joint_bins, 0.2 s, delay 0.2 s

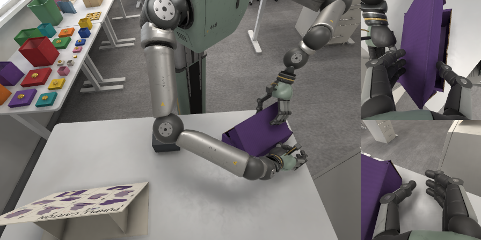R joints 44 34 -61 72 -45 19 119, 591 -35 845, 14 86 -49, 99 -17 0, 20, tips 0 -19 145, 23 18 146, 0 18 147, -23 18 146. L joints 65 37 -82 121 -56 -23 147, 435 -32 939, 17 -55 -81, -96 11 -27, 65, tips 0 42 144, 23 -40 147, 0 -40 147, -23 -42 146. Torso joints 785. Base. Camera 591 -530 1566, -51 29 -81, 63 77 -11

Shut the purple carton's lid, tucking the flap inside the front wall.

128 128 128 128 128 128 128 41 128 128 128 128 128 128 128 128 128 128 128 128 121 131 125 131 136 120 120 128 128 128 129 128 128 128 128 128 128 128 129 128 128 128 128 128
